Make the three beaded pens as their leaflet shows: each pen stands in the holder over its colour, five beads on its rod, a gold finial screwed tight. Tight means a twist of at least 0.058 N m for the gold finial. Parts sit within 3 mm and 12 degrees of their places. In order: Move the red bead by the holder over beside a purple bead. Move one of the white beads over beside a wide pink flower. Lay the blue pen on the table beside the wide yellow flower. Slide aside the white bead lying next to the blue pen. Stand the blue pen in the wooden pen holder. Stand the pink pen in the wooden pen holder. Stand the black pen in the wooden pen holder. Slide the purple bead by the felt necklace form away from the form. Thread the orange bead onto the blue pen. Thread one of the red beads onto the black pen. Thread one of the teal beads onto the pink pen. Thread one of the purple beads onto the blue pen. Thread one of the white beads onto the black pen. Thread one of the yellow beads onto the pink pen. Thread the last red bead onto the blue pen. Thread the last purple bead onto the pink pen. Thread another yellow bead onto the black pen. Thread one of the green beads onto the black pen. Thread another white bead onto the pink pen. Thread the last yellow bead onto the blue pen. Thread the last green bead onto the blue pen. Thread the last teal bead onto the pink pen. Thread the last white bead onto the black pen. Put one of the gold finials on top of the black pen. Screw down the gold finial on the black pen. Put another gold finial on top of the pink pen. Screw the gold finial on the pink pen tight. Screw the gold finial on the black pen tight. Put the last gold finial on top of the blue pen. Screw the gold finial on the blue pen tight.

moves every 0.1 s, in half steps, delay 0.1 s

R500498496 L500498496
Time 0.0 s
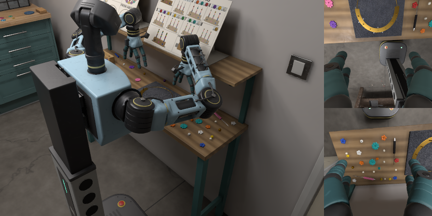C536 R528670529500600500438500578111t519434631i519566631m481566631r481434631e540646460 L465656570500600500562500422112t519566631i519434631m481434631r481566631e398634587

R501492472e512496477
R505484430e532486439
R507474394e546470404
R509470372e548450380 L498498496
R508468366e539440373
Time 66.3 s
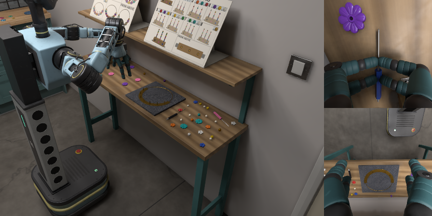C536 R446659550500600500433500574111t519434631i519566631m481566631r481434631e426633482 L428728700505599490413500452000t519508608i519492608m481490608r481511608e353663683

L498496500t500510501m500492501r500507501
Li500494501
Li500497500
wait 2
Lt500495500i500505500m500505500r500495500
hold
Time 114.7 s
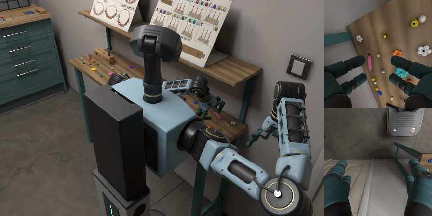C536 R587659412500600500432500574111t519434631i519566631m481566631r481434631e568633344 L563706524542588523419548465040t519528612i519472612m481472612r481528612e476685543

L522524520
L544546543
L570548565500502500500
L579534574
L560516558e533490491
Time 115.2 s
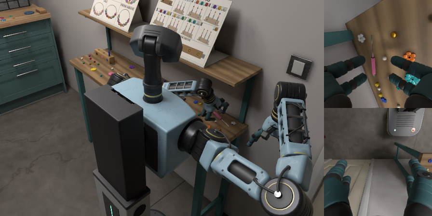C536 R587659412500600500432500574111t519434631i519566631m481566631r481434631e567633344 L573713532541588522419547466040t519528612i519472612m481472612r481528612e479683542

L533504534
hold
hold
hold
hold
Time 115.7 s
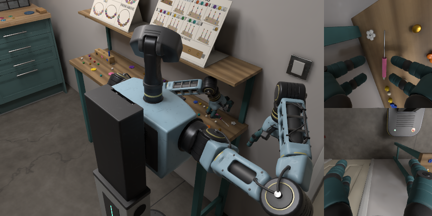C536 R587659412500600500432500574111t519434631i519566631m481566631r481434631e567633344 L578714536542588522419548466040t519528612i519472612m481472612r481528612e482683541

L500510502489500511500t500491497i500509497m500509497r500491497
L502520504480500522500
L505528509470500533500t500492497i500508497m500508497r500492497
L505530509466500537500t500497498i500504497m500504497r500496497
L505530509466498537500t500496498i500506497m500506497r500494497
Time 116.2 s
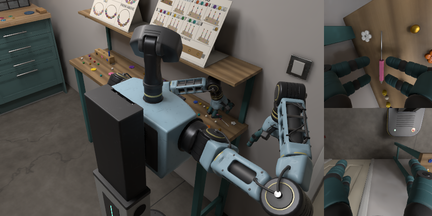C536 R587659412500600500432500574111t519434631i519566631m481566631r481434631e567633344 L578718537528596510413529461022t519519609i519481609m481481609r481519609e488680539

L503530506466498535500t500499499i500502499m500502499r500498499
L501530506471500529500t500498499i500504499m500504499r500496499
L499528506477500524500t500501501i500499501m500499501r500501501
L500528504484500514500
L498528502
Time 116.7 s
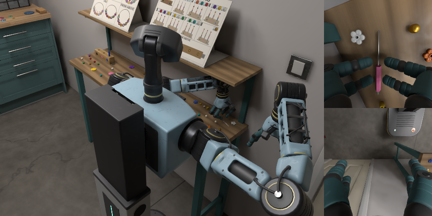C536 R587660412500600500432500574111t519434631i519566631m481566631r481434631e567633344 L579724538508599491410504457018t519517608i519484608m481484608r481516608e497676535

L498520500498500504500i500499501m500499501
Lr500501501
hold
hold
hold
Lt500495500i500505500m500505500r500495500
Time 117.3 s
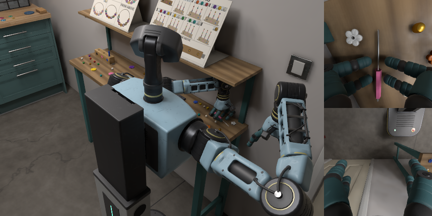C536 R587659412500600500432500574111t519434631i519566631m481566631r481434631e567633344 L579728538505599489410500457020t519518609i519482609m481482609r481518609e500675532

hold
Lt500495500i500505500m500505500r500495500
Lt500495500i500505500m500505500r500495500
Lt500495500i500505500m500505500r500495500
Lt500495500i500505500m500505500r500495500
